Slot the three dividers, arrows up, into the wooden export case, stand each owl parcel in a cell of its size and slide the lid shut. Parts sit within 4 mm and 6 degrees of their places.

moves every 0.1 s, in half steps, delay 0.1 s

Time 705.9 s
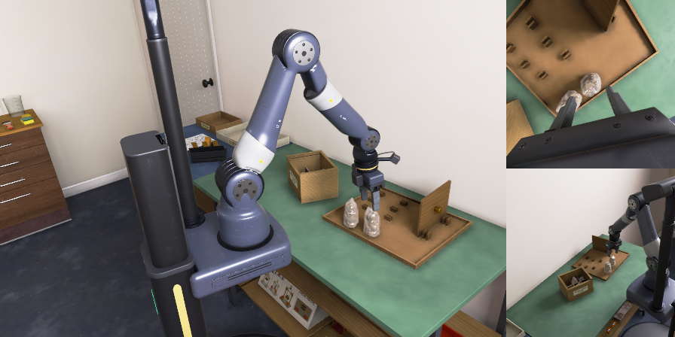C525 R576663518512599504528500404058e524538499

R504540500
R504532500500500500473
R502518499
hold
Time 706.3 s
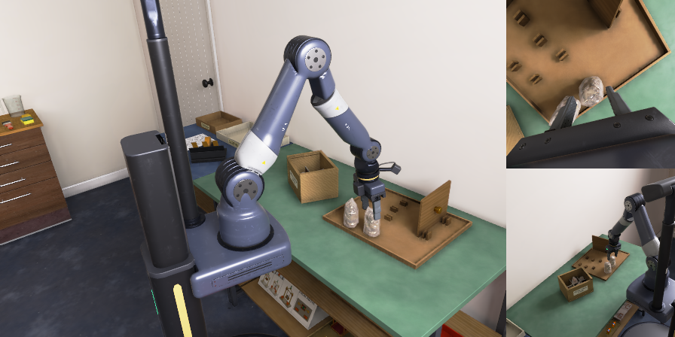C525 R577671518512599503528500404050e530541501

R497502499
hold
hold
R499482498500496500500
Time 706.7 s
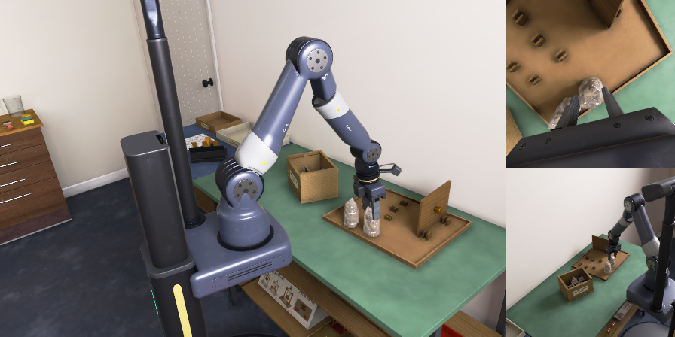C525 R577671518512599503528500404044e530541501

R499456498500492500500
R498428501502490499500
R497408503502486499500
R493398516501482497500
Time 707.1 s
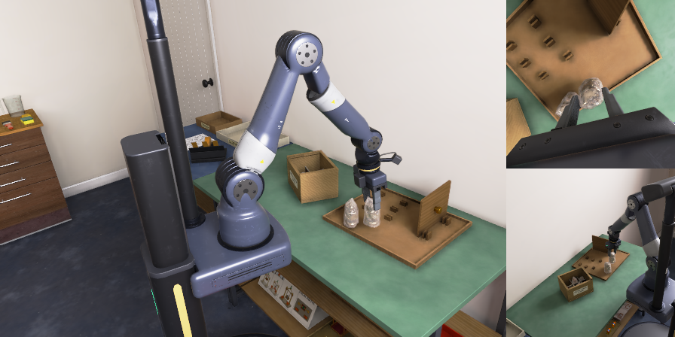C525 R577656518512599505536501407044e519534497

R488402530499482498500
R481416552500480500500
R474434572502478499500
R469460587502480499500
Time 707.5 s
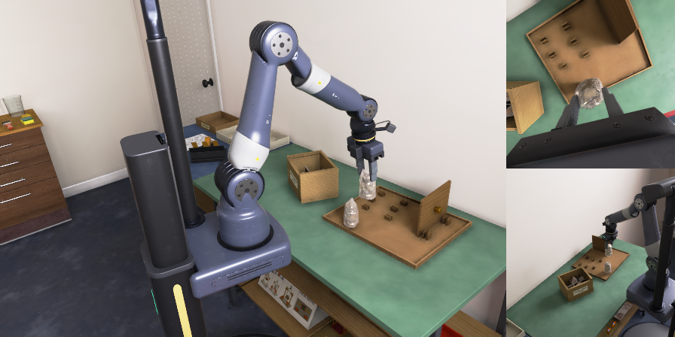C525 R573638529512599507549501413044e506529496

R464478597502482499500
R464492602502482499500
R464500602502484499500
R464502602502484499500
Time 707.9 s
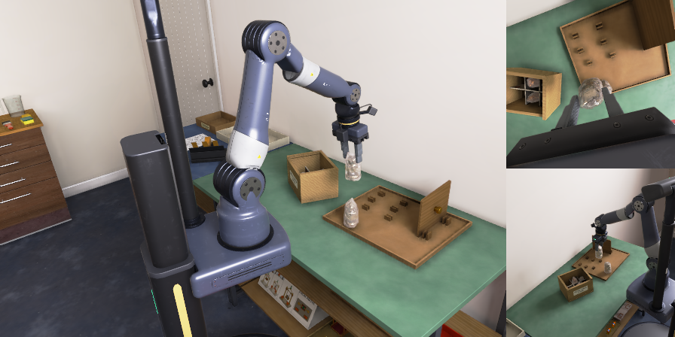C525 R565634552511599509561500421044e504530503

R463502600502484499500
R462502602502484499500
R464502602502484499500
R465500599502486499500
